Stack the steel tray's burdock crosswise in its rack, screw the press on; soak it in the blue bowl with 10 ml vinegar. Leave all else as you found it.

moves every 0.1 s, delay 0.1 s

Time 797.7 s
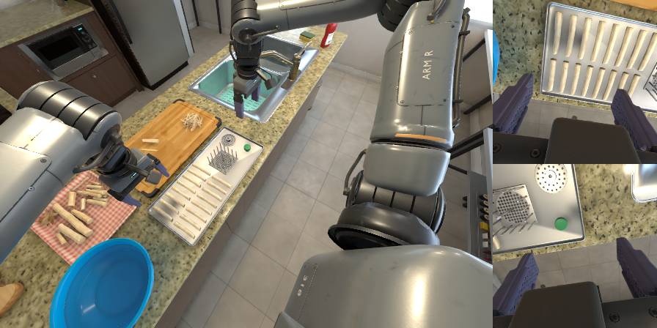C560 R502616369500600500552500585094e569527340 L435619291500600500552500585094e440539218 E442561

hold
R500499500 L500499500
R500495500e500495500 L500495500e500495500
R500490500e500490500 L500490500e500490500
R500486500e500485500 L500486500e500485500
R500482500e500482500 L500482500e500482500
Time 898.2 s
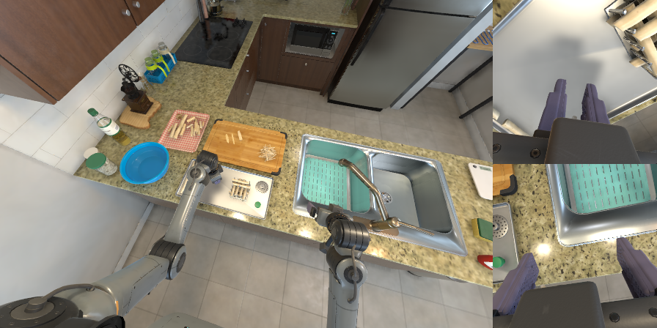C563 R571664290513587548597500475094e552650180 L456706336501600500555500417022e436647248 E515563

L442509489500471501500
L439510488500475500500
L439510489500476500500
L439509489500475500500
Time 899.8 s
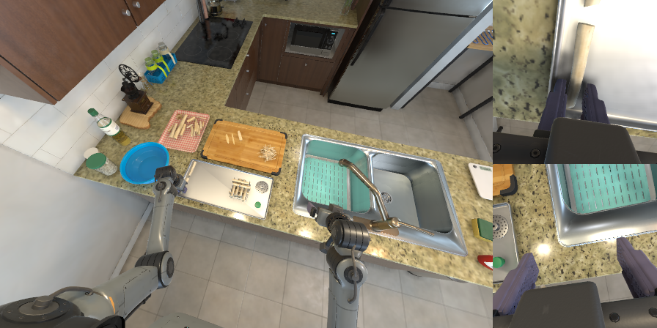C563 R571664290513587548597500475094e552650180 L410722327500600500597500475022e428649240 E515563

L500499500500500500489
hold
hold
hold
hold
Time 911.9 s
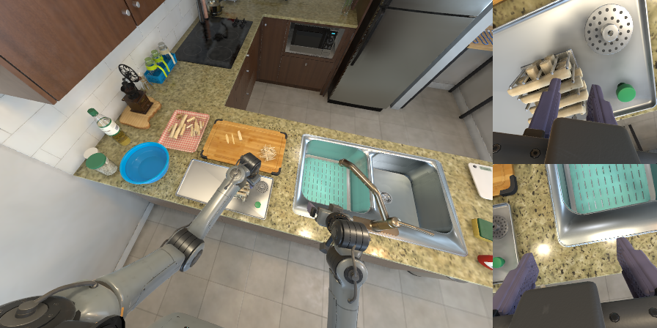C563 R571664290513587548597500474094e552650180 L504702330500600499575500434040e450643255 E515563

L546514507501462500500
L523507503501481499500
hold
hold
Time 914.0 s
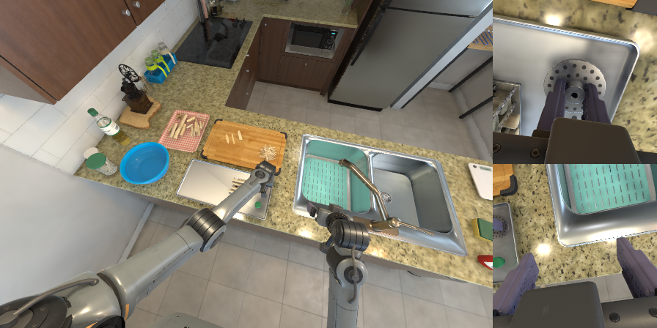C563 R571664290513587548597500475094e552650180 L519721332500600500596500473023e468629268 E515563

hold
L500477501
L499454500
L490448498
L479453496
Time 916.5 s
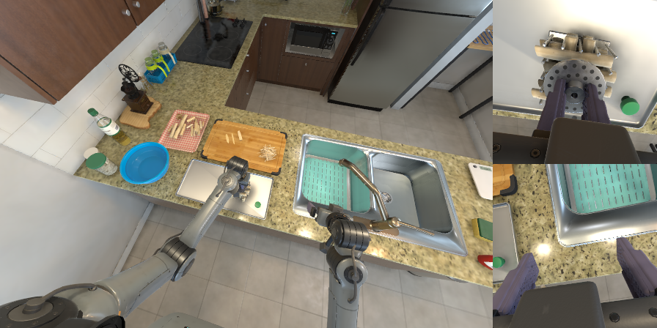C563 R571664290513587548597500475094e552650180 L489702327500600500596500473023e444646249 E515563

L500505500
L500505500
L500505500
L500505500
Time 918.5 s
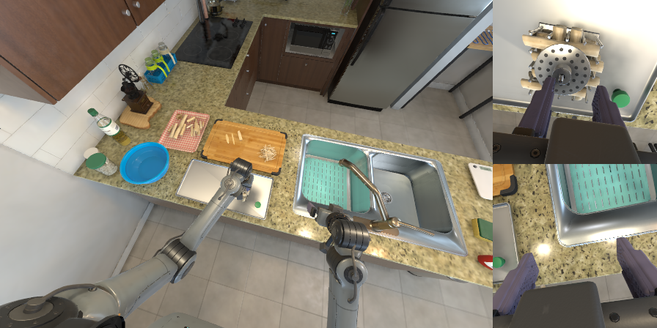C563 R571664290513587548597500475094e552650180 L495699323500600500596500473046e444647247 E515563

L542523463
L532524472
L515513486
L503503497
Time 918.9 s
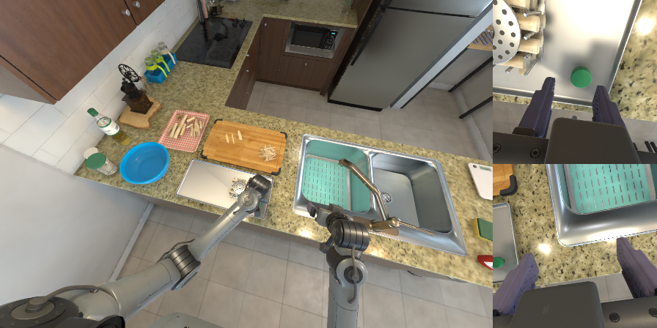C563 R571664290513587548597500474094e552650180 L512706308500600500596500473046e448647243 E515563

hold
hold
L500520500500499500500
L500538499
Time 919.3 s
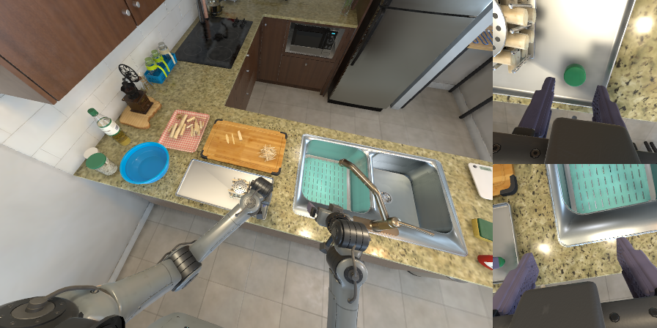C563 R571664290513587548597500475094e552650180 L512707307500600500596500473046e449647243 E515563

L500531498
L500514499
L500505501
hold
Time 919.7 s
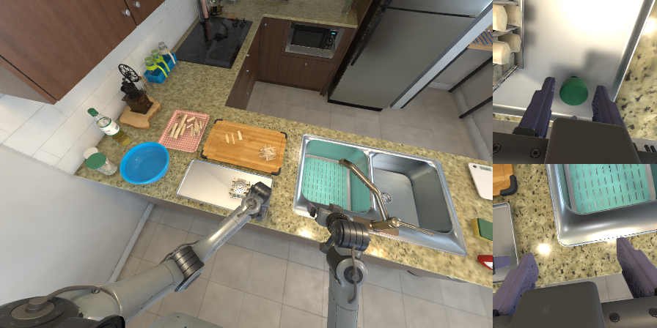C563 R571664290513587548597500475094e552650180 L512719306500600500597500474046e451646243 E515563

hold
L500500500500500500474
hold
hold
hold
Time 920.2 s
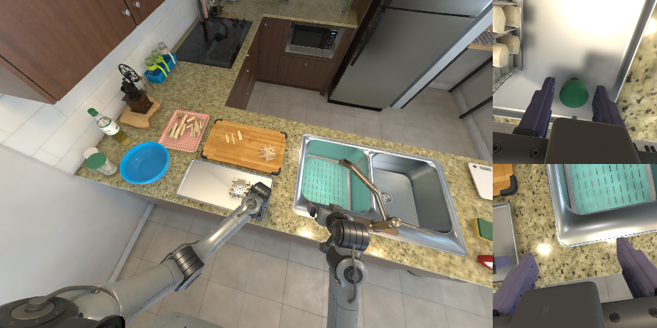C563 R571664290513587548597500475094e552650180 L512719307500600500597500474041e451646243 E515563

hold
hold
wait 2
L500484500500477500500
L499468500500455500500
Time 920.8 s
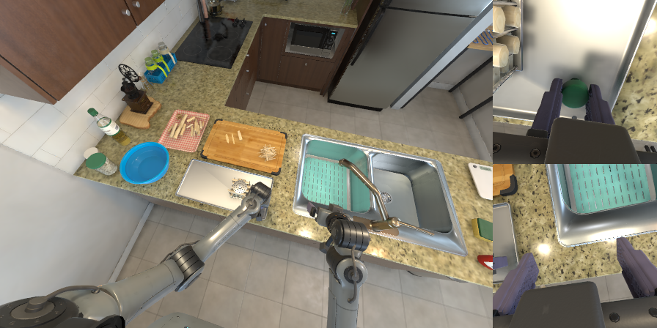C563 R571664290513587548597500475094e552650180 L512719307500600500597500474030e451646243 E515563

L497463502500449500500
L494465506500448500500
L491468509500448500500
L487471512499448500500e490497517
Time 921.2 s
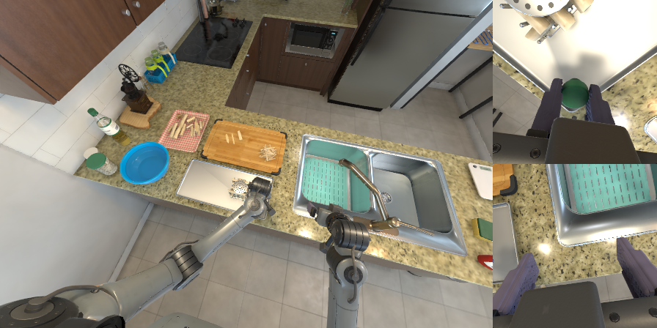C563 R571664290513587548597500475094e552650180 L511704308500600501589499546030e450646244 E515563

L480481518499448500500
L475491523500448501500
L473496524500449501500
L472498525500449500500
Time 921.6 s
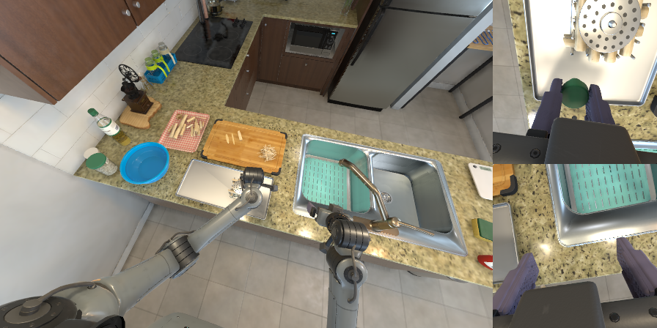C563 R571664290513587548597500475094e552650180 L503695315500600500528500596030e446645252 E515563

L472500525500448500500
L474501523500452500500
L484501515500471501500
L495501504500491501500
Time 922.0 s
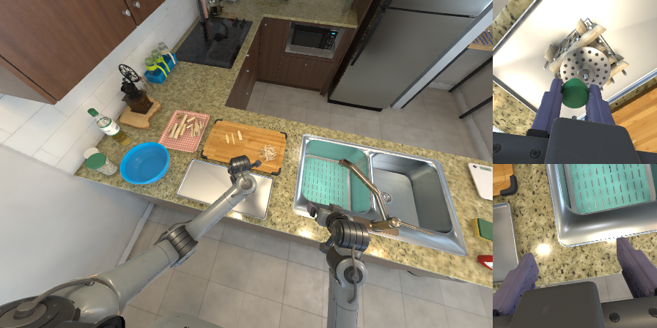C563 R571664290513587548597500475094e552650180 L491695326501600500452501588030e445643258 E515563

hold
hold
hold
L500501501500500500500
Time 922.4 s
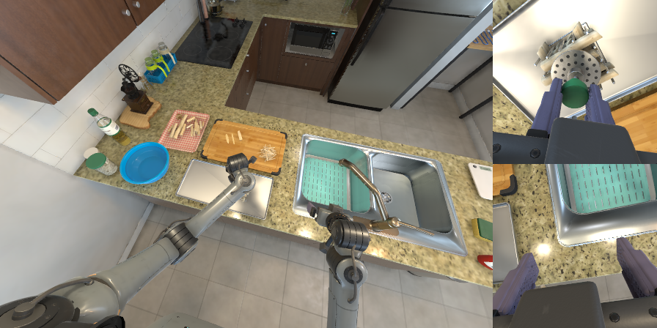C563 R571664290513587548597500475094e552650180 L489695327500600500445500584030e445642259 E515563

L500503501
L500504500
L500504500
L500504500
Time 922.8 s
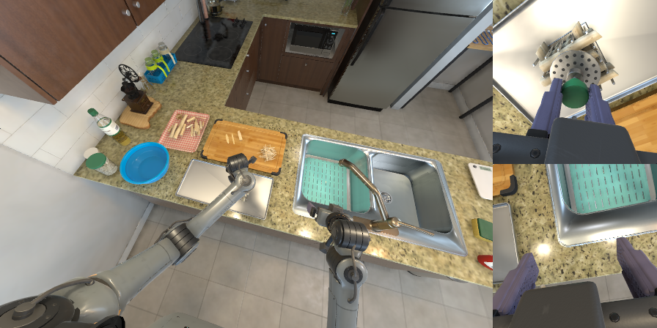C563 R571664290513587548597500475094e552650180 L489696327500600500445500584030e446642259 E515563

L500503500
L500504500
L500504500
hold
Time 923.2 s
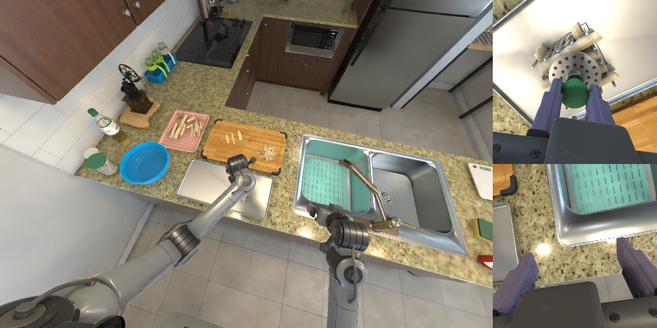C563 R571664290513587548597500475094e552650180 L489698327500600500445500584030e448642258 E515563

hold
L500501500500524500500
L500501500500549500500
L500501500500556500500
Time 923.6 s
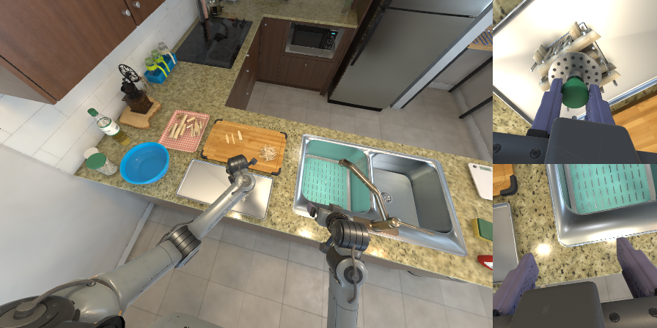C563 R571664290513587548597500475094e552650180 L489699327500600500459500591030e447643257 E515563

L500501500500557500500
L500501500500557500500
L500501500500557500500
L500501501500557500500
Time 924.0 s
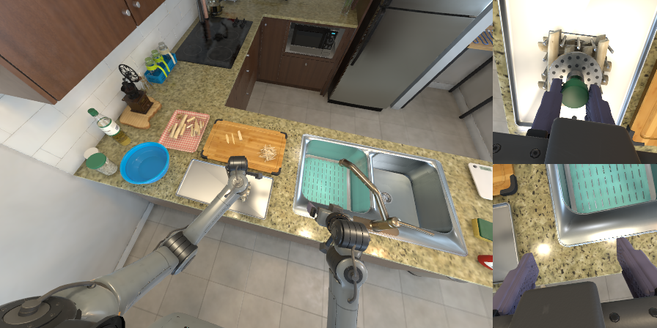C563 R571664290513587548597500475094e552650180 L489699327500600500543500590030e445645252 E515563

L500501501500557500500
L500501501500557500500
L500501500500557500500
L500501501500557500500
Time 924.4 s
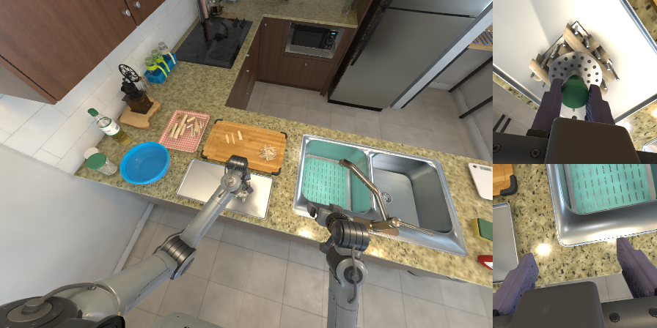C563 R571664290513587548597500475094e552650180 L489699327500600500597500525030e444646250 E515563

L501501501500557500500
L501501500500556500500
L501501500500556500500
L501501500500557500500
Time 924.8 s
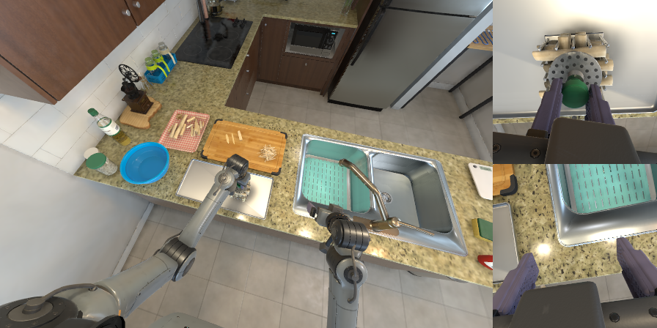C563 R571664290513587548597500475094e552650180 L489699327500600500582500443030e444646249 E515563

L501501500500557500500
L501501500500557500500
L501501500500557500500
L501501500500557500500
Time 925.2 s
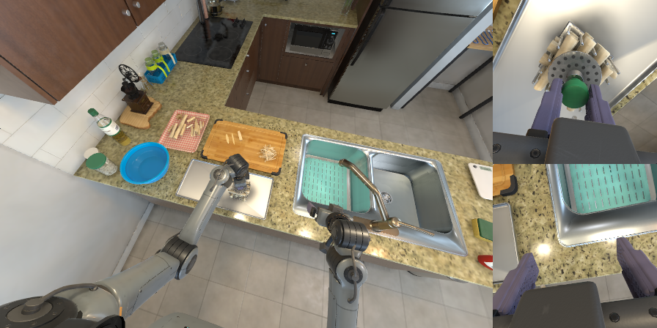C563 R571664290513587548597500475094e552650180 L489699327500600500508500400030e446646250 E515563

L501501499500557500500
L501501499500556500500
L501501499500556500500
L500501500500556500500
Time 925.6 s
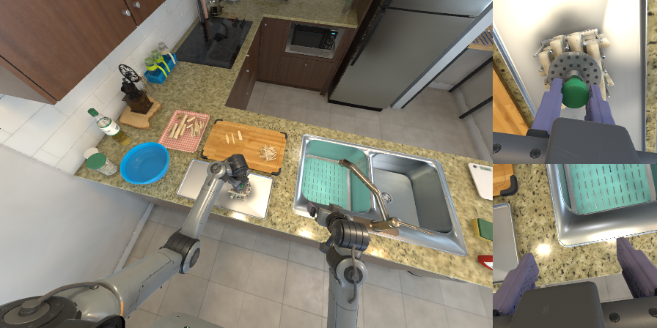C563 R571664290513587548597500475094e552650180 L489699327500600500429500430030e448644253 E515563

L500501500500548500510
L500501499500509500508e499501498
L500501499500466500500
L500501499500447500500
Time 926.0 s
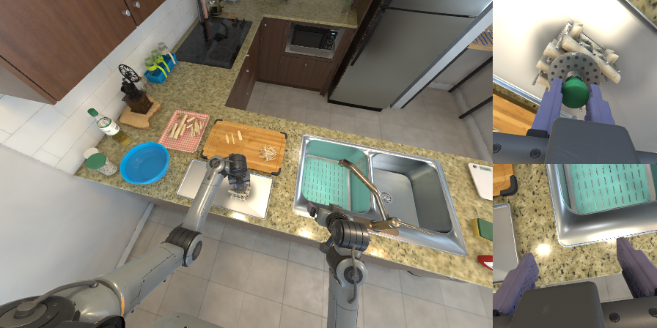C563 R571664290513587548597500475094e552650180 L489699327500600500402500478030e449643256 E515563

L500501500500443500500
L500499501500444500500
L500500500500444500500
L500500500500444500500
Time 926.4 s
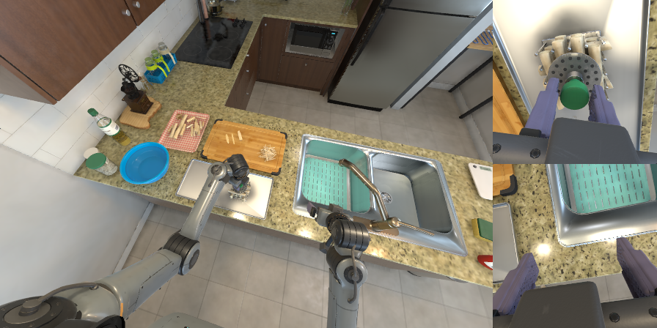C563 R571664290513587548597500475094e552650180 L489699327500600500450500413038e447645252 E515563

L499500500500445500500
L500500500500445500500
L500499500500445501500
L500500500500445501500
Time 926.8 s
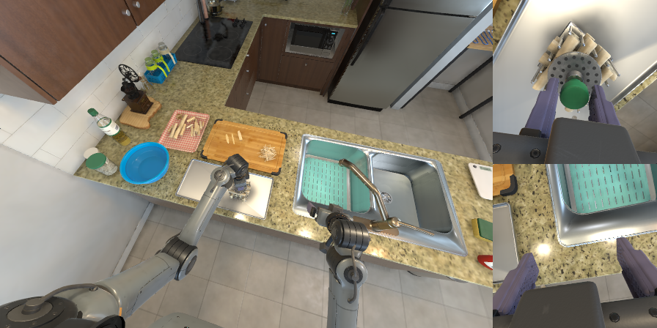C563 R571664290513587548597500475094e552650180 L489699327501600500543500410038e445646249 E515563

L500500500500445500500
L500500500500445500500
L500500500500445500500
L500500500500445500500
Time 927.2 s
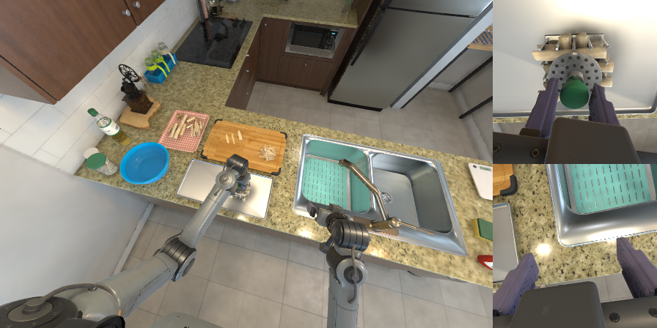C563 R571664290513587548597500475094e552650180 L489699327500600500593500463038e444646249 E515563

L500500500500445500500
L500500500500445500500
L500500500500445500500
L500499500500445501500
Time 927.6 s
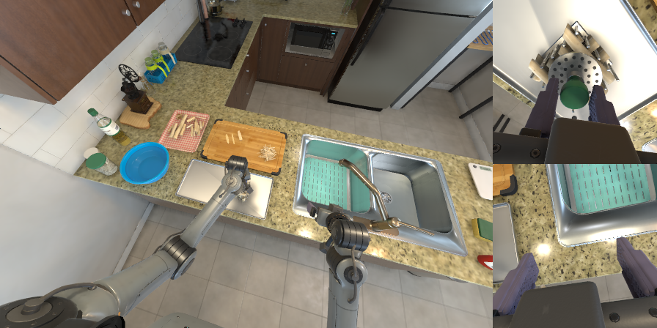C563 R571664290513587548597500475094e552650180 L489699327501600500589500546038e444646250 E515563

L500499500500445501500
L500500501500445500500
L500500501500445500500
L500500500500445500500
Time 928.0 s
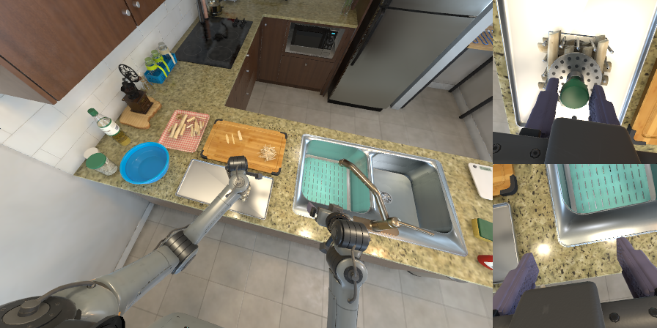C563 R571664290513587548597500475094e552650180 L489699327500600500524500597038e446644254 E515563

L500500500500445500500
L500500500500445500500e506495508
L500499500500449500482e502498504
L500500499500469500500
